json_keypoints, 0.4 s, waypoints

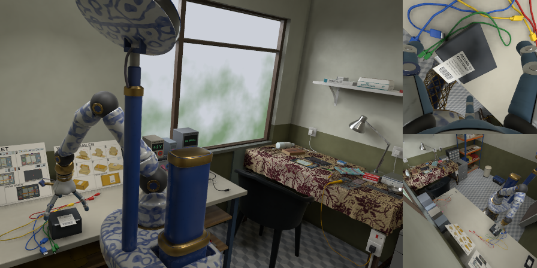R 387 246 116, 13 -1 -99, 46 -89 7, 142, tips 0 -92 140, 80 46 140, -80 46 140. Base. Camera -875 545 818, 75 -61 -26, -61 -79 9
{"arm": {"points": [371.0, 246.7, 234.8, 349.4, 317.4, 110.3, 423.8, 173.9, 121.4], "thumb": [0.0, -92.1, 139.9], "index": [79.9, 46.0, 140.3], "middle": [-79.9, 46.1, 140.3]}, "base": [0.0, 0.0, 0.000]}

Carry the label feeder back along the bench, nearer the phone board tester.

{"arm": {"points": [371.9, 245.4, 203.0, 352.2, 316.8, 78.5, 422.5, 171.1, 89.5], "thumb": [0.0, -91.3, 141.1], "index": [79.0, 45.3, 141.1], "middle": [-79.0, 45.5, 141.1]}}
